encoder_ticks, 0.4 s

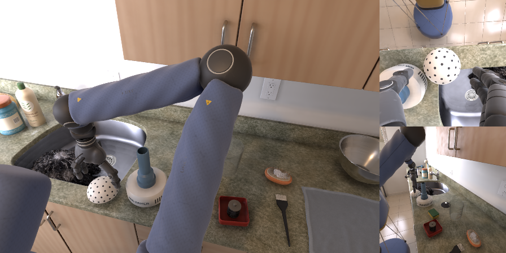R joints 135 11 -100 125 -62 35 125, 471 112 1032, -1 -1 -100, 13 99 -1, 136, tips 0 -80 177, 15 79 178, -15 78 178. Torso joints 528. Camera -21 -344 1748, 77 17 -62, 24 -97 2
3579,2176,905,3470,1342,2447,3475,136,0,-80,177,15,79,178,-15,78,178,528

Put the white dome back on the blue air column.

3539,2161,881,3492,1357,2383,3496,136,0,-80,177,15,79,178,-15,79,178,528
